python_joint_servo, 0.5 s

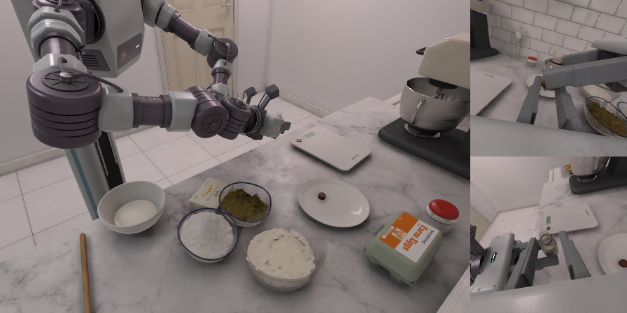R joints 74 62 -90 103 -15 9 -106, 608 -172 157, 52 74 -42, 82 -58 0, 39. L joints 63 4 -115 84 52 -40 -123, 610 -186 133, 82 -57 -1, -57 -82 0, 25. Torso joints 798. Camera 564 -879 542, -9 81 -58, 99 12 1
right.servo_j([1.286, 1.081, -1.577, 1.795, -0.256, 0.153, -1.852])
right.gripper.move(0.039)
left.servo_j([1.095, 0.068, -2.014, 1.470, 0.911, -0.699, -2.143])
left.gripper.move(0.025)
torso.move(0.798)

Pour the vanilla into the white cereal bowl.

right.servo_j([1.284, 1.079, -1.576, 1.794, -0.255, 0.152, -1.851])
right.gripper.move(0.021)
left.gripper.move(0.020)
